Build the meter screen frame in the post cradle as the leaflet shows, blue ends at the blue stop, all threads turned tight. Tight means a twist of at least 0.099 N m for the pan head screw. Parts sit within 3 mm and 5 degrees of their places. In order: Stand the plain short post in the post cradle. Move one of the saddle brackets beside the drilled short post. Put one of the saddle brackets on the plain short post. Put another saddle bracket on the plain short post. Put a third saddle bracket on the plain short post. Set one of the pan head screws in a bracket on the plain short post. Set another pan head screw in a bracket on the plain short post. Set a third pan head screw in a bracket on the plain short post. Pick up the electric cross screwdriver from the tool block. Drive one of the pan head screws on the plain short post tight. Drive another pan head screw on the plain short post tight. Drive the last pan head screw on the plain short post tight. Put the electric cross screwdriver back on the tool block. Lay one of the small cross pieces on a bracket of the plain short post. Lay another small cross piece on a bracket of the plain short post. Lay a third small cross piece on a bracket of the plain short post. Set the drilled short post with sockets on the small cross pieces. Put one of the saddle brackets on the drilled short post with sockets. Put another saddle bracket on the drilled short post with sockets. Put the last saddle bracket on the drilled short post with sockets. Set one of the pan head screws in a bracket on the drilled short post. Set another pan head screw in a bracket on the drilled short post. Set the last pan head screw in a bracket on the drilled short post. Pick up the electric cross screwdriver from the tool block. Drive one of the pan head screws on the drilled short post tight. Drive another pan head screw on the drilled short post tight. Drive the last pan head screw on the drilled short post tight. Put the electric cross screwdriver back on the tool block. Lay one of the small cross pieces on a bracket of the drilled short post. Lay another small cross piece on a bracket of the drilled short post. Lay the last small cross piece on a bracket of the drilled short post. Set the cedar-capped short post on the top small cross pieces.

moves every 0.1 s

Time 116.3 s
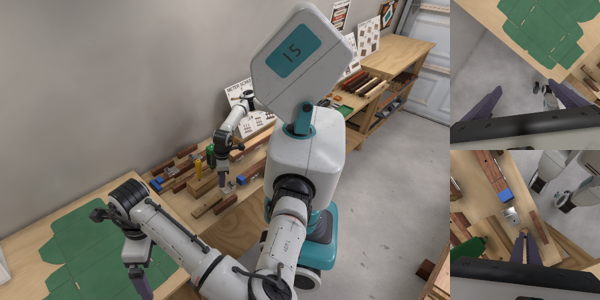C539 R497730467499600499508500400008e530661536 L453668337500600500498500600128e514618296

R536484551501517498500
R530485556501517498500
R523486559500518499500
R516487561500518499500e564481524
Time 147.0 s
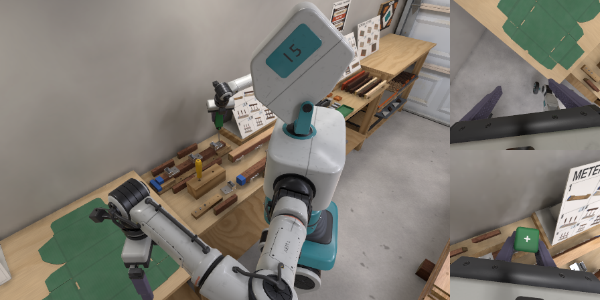C539 R489703558489586549597500522042e565634553 L453668337500600500498500600128e514617296

R500508500
hold
hold
hold
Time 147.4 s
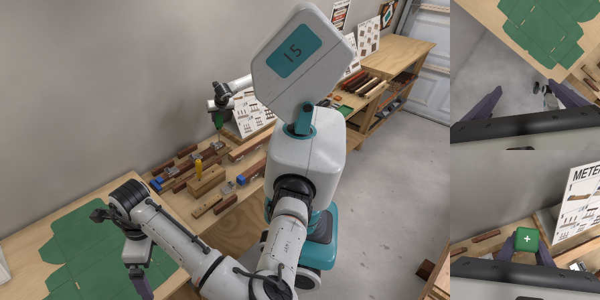C539 R489703557489586550597500523042e565634553 L453668337500600500498500600128e514618296

hold
R501507501
R501507501
R501507501
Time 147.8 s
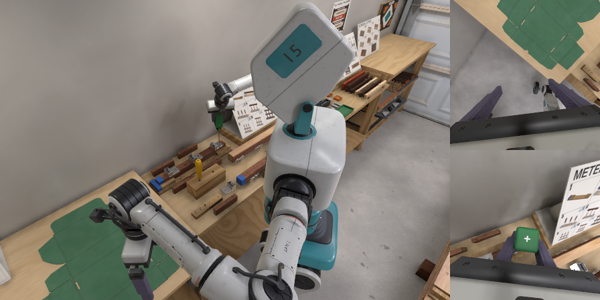C539 R489704557489586549597500523042e565634553 L453668337500600500498500600128e514618296

R500508501
hold
hold
R501508500
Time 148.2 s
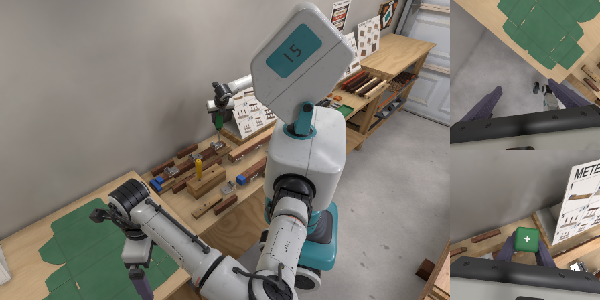C539 R489704557489586549597500523042e565634553 L453668337500600500498500600128e514618296

hold
R500508501
R500508501
hold
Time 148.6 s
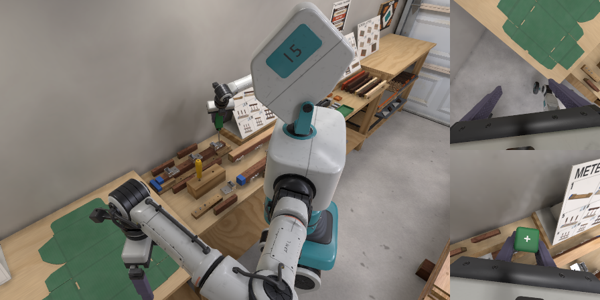C539 R489705557489586549597500522042e565634553 L453668337500600500498500600128e514618296

R501508501
R501508501
hold
R500508501
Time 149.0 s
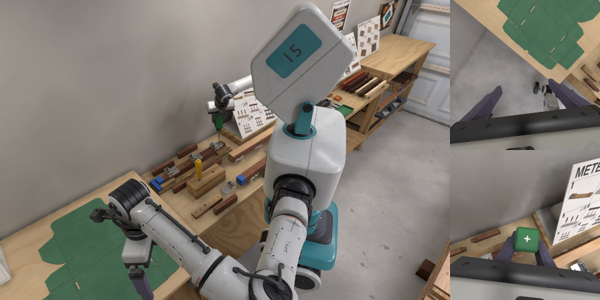C539 R489705557489586549597500523042e565634553 L453668337500600500498500600128e514618296

R500508501
hold
R501508500
R501508500
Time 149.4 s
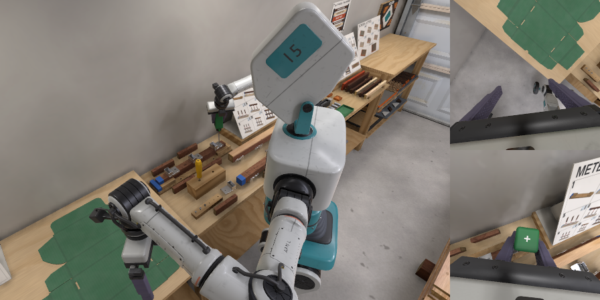C539 R489706557489586549597500523042e565635553 L453668337500600500498500600128e514618296

R501508501
R500508501
R500508501
R501508501
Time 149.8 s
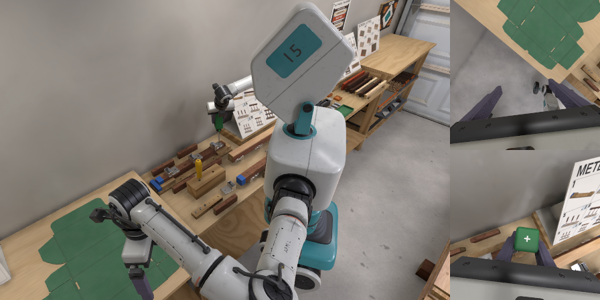C539 R489706557489586549597500523042e564635553 L453668337500600500498500600128e514618296

R501508501
R501508501
hold
hold
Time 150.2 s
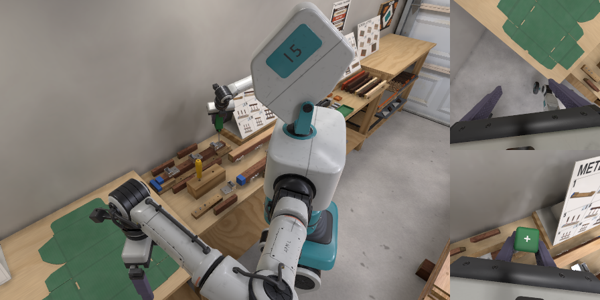C539 R489706557488586549597500523042e565635553 L453668337500600500498500600128e514618296

hold
hold
hold
hold
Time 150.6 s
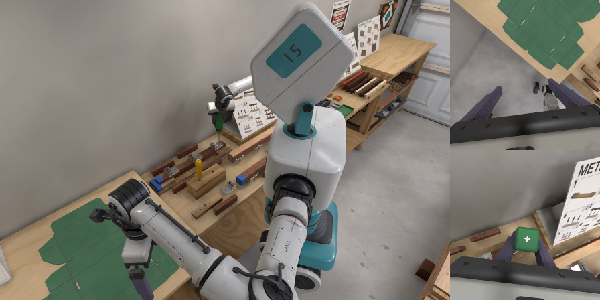C539 R489706557488586549597500524042e565635554 L453668337500600500498500600128e514618296

hold
hold
hold
hold
R501504501499502500500
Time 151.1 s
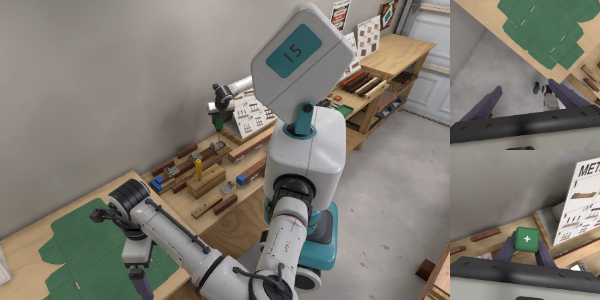C539 R489706557488586549597500525042e565635554 L453668337500600500498500600128e514618296

R501501501499500500500
R500499500499499500500
R500498500500497500500
R500497500500496500500
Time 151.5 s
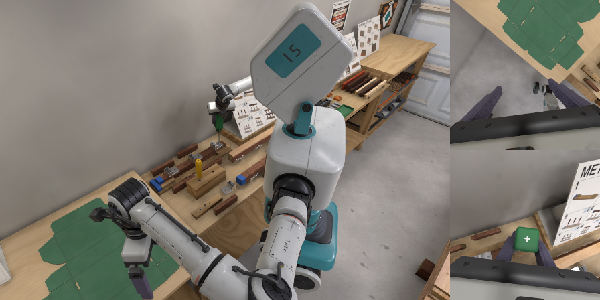C539 R489706558486586548596500527042e566635554 L453668337500600500498500600128e514618296

R500496500500497500500
R500495499500498500500
R499495499500498500500
R500491500
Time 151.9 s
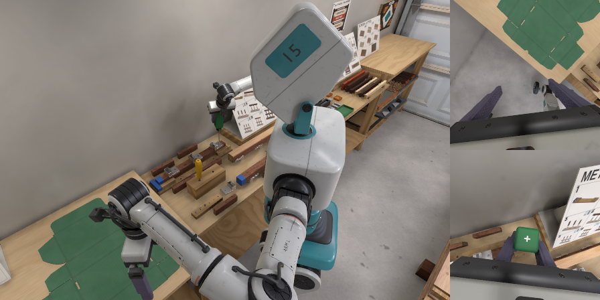C539 R489705557484587547595500531042e568635554 L453668337500600500498500600128e514617296

R500486499
R499478494500498500500
R498472486500496500500e499488498
R497472471500494500500e493485496
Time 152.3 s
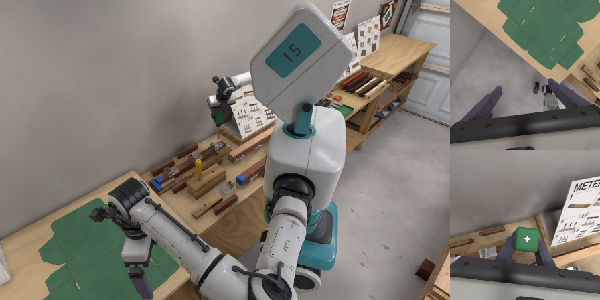C539 R488696555483587547594500534042e568632554 L453668337500600500498500600128e514617296

R495476457500491499500e485485494
R493482446500489499500e479486493
R493487441499489500500e474485490
R493492439500489500500e470485488
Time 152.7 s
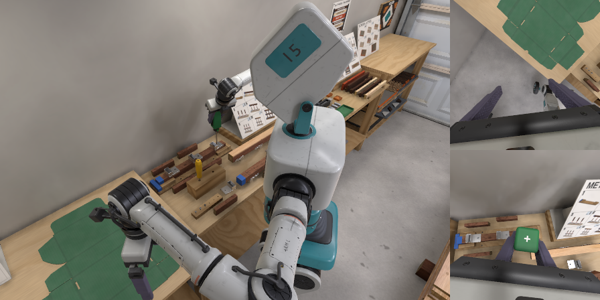C539 R485688530475587543587500549042e560626551 L453668337500600500498500600128e514617296

R492494438500488500500e466486484
R492498439500488500500e464488481
R493502443499488500500e466490480
R495510453499490500500e471495482
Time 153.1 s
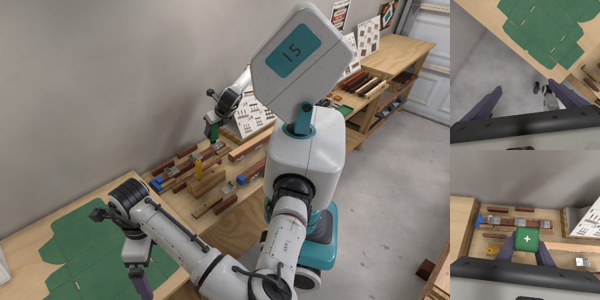C539 R481688504468587539577500564042e544620543 L453668337500600500498500600128e514617296

R496516464500492500500
R498520479500495500500
R499520491
R500515497499499500500
